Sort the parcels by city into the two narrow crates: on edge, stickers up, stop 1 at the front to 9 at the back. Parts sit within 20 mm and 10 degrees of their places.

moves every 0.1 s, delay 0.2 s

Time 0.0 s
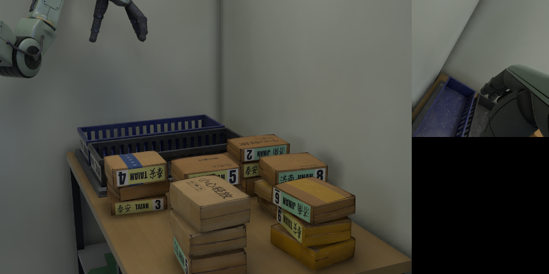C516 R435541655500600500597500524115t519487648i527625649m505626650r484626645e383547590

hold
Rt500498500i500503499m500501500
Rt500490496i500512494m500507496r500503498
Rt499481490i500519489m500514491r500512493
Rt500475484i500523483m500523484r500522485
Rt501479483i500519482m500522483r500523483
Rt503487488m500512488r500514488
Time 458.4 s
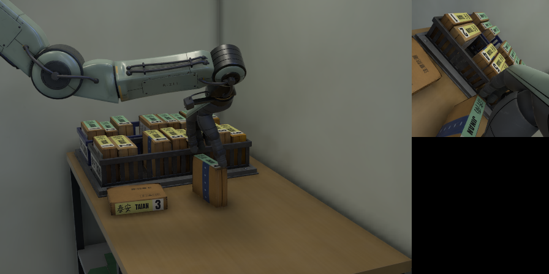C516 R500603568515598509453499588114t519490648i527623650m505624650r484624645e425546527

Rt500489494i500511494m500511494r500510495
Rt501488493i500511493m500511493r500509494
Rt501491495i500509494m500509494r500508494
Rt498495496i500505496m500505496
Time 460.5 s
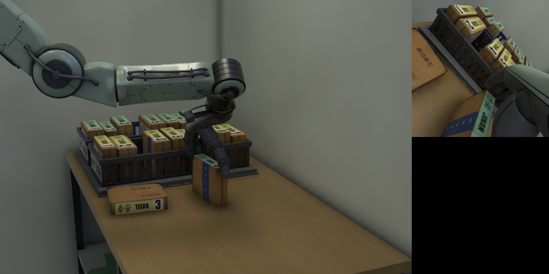C516 R500610568515598509453499588115t519475641i527637642m505638643r484638638e425546527

Rt500501500i500494503m500495503r500496503
Rt500502501i500494503m500496503r500496503
Rt500503502i500499500m500495503r500495503
Rt500503502i500501499m500495503r500495503
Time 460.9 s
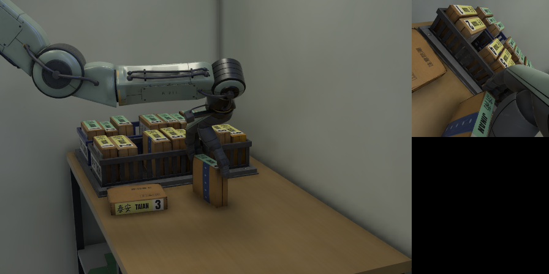C516 R500610568515598509453499588115t519477641i527631646m505632646r484634641e425546527

Rt500504503m500495503r500495503
Rt500505503i500502500m500495502r500495503
Rt500505503i500502499m500499500r500495502
Rt501504501i500499500m500498500r500497501
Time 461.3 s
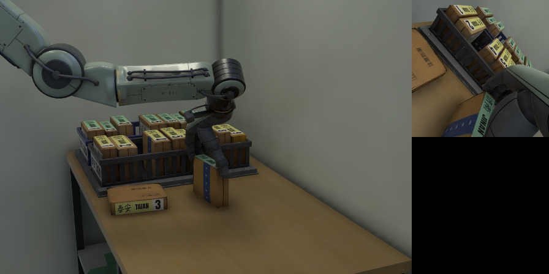C516 R500610568515598509453499588115t519480644i527632645m505628649r484628645e425546527

Rt501510502i500495501m500496500
Rt500515503i500493502m500493501
Rt500514503i500494502
Ri500494503m500490502
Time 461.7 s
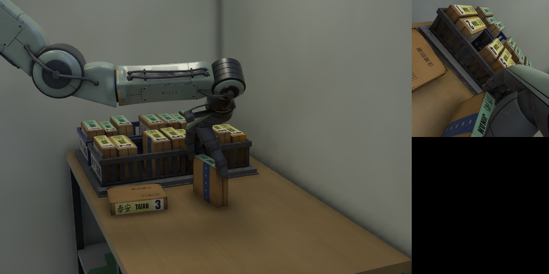C516 R500610568515598509453499588115t520485646i527630645m505629649r484625646e425546527

Rt499510502
Ri500492503
Rt498509502i500492502m501490501
hold
R500499500
R500494500
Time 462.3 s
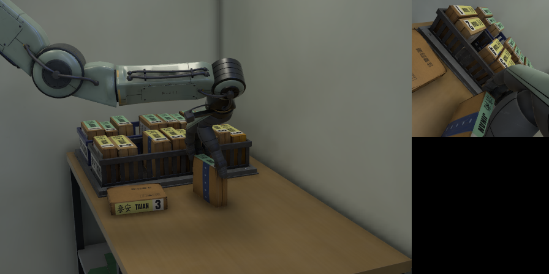C516 R500610568515598509453499588115t520486646i527629646m505628649r484625646e425546527

R500486500
R500473500
R499461502
R494455510500501500500
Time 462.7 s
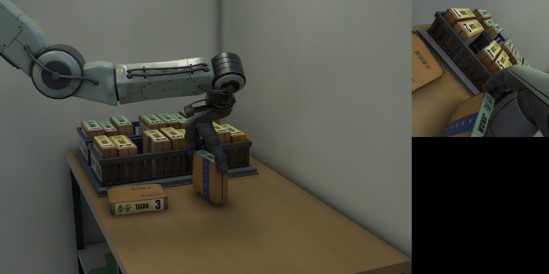C516 R500604568515598509453499588115t519486646i528629646m505628649r484625646e425546527

R487454519500501499500
R479456531501501498500
R473459541502501498500
R469465547502502498500
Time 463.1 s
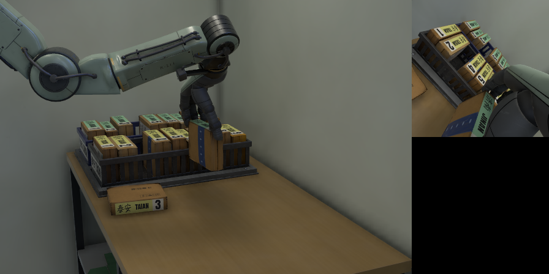C516 R493581578518598510455499589115t519486646i528629646m505628649r484625646e421549531

R466473551502502497500
R465485552502502497500
R466494552502501497500
R466499552502501497500
